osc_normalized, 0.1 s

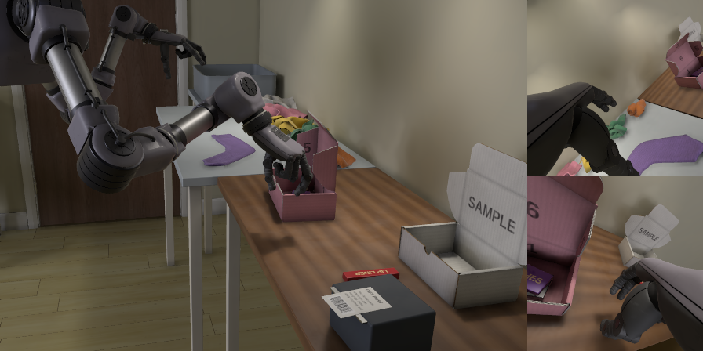R 408 -507 110, 0 0 -100, 58 -81 0, 42, tips 15 19 124, 23 76 125, 5 76 125, -11 40 65, -27 38 59. L 537 141 274, 30 -27 -91, -68 61 -41, 96, tips 15 12 123, 26 -105 124, 5 -107 125, -11 -40 66, -27 -37 59. Base. Camera -304 -1340 508, 58 75 -32, 79 -61 3

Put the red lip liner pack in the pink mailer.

[0.003, -0.113, 0.000, 0.001, 0.002, -0.115, 0.08, 0.000, 0.000, 0.000, 0.000, 0.000, 0.000, 0.000, 0.000, 0.000, 0.000, 0.000, 0.000, 0.000, 0.000, 0.000, 0.000, 0.000, 0.000, 0.000, 0.000, 0.000, -1.00, 0.000, 0.000, 0.000, 0.000, 0.000, 0.000, 0.000, 0.000, 0.000, 0.000, 0.000, 0.000, 0.000, 0.000, 0.000, 0.000, 0.000, 0.000]
